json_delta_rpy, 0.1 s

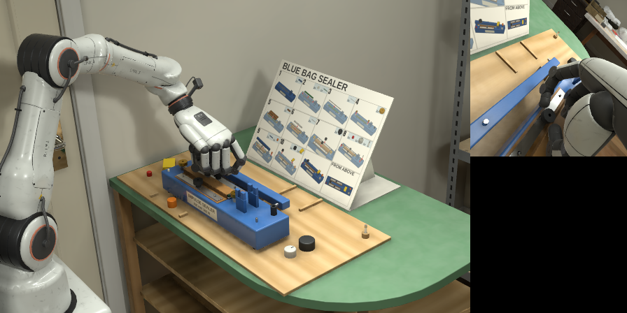R 610 100 81, 0 -1 -100, 26 -96 1, 6, tips 8 47 154, 41 85 157, 9 63 99, -14 58 88, -31 58 79. Base. Camera -321 -1293 960, 52 73 -44, 80 -60 -5

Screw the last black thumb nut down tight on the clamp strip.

{"arm": {"grip": 0.00, "thumb": {"thumb_x": 2.7, "thumb_y": 3.1, "thumb_z": -1.1}, "index": {"index_x": -2.6, "index_y": -3.6, "index_z": -1.0}}}
